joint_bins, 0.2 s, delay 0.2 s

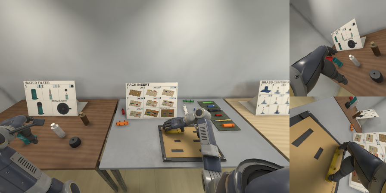R joints 54 29 -31 84 55 -99 -90, 470 -315 30, 21 -5 -98, 26 97 0, 96, tips 15 -11 121, 20 105 122, 4 117 119, -13 118 115, -28 114 95. L joints 20 35 13 118 -1 -94 -8, 484 426 254, 33 18 -93, -82 -43 -37, 96, tips 15 12 123, 21 -106 124, 4 -106 125, -13 -107 122, -28 -104 102. Torso joints 627. Base. Head -13 37. Camera 118 -19 643, 78 -17 -60, -22 -98 0

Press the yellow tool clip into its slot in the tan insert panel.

128 127 128 126 127 130 126 255 128 128 128 128 128 128 128 128 128 128 128 128 128 128 128 128 128 128 128 128 128 128 255 128 128 128 128 128 128 128 128 128 128 128 128 128 128 128 128 128 128 128 128 128
